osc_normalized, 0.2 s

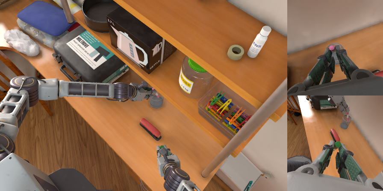R 502 -16 998, 36 59 -72, 82 -57 -6, 16. L 711 265 917, 69 -18 -70, -14 -98 11, 14. Camera 224 -195 2095, 33 35 -87, 72 -70 -1

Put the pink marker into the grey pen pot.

[0.000, 0.000, 0.000, 0.000, 0.000, 0.000, 0.84, -0.023, 0.008, -0.153, 0.000, 0.000, 0.000, 1.00]
